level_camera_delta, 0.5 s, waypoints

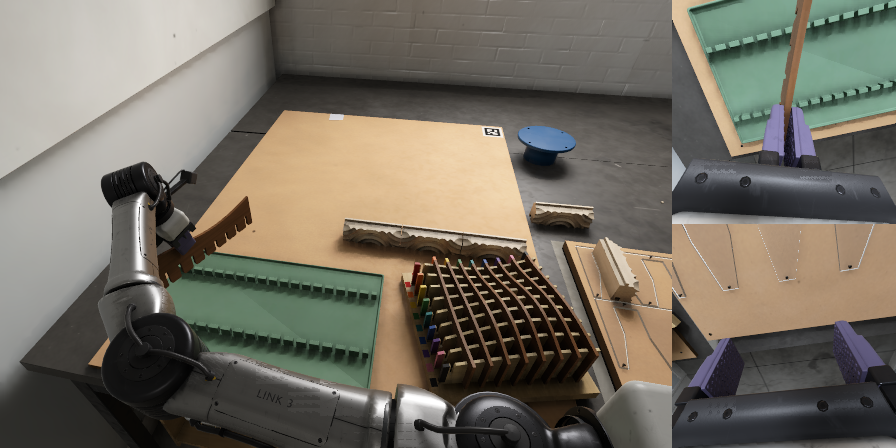R 803 536 359, 0 100 0, 98 0 -20, 94. L -316 531 580, 15 96 25, 83 1 -55, 6. Camera 756, 0 64 77, 100 1 0

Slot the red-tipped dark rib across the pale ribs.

R501500500 L650490495500582498494
